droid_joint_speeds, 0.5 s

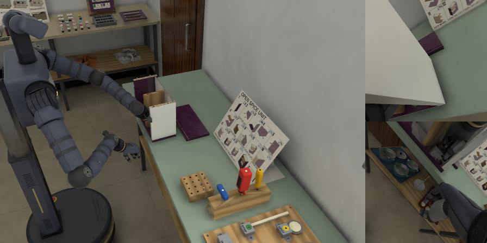R joints 16 51 -60 115 6 -54 56, 413 -186 816, 2 -2 -100, 97 25 1, 8, tips 15 31 124, 15 63 125, 6 44 74, -10 41 66, -22 39 60. L joints 59 -5 -86 61 23 -68 88, 596 -117 879, 2 -12 -99, -99 -14 0, 0, tips 18 -35 106, 19 -54 107, 7 -44 69, -10 -41 61, -21 -40 56. Torso joints 798. Base. Camera 163 -1445 2086, 31 72 -63, 92 -39 1

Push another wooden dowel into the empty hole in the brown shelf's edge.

[0.00, 0.00, 0.00, 0.00, 0.00, 0.00, 0.00, 0.91, 0.000, 0.000, 0.000, 0.000, 0.000, 0.000, 0.000, 0.000, 0.000, 0.000, 0.000, 0.000, 0.000, 0.000, 0.000, 0.10, 0.08, 0.03, 0.21, 0.09, -0.15, -0.01, 1.00, 0.000, 0.000, 0.000, 0.000, 0.000, 0.000, 0.000, 0.000, 0.000, 0.000, 0.000, 0.000, 0.000, 0.000, 0.000, 0.000, 0.000, 0.000, 0.000]
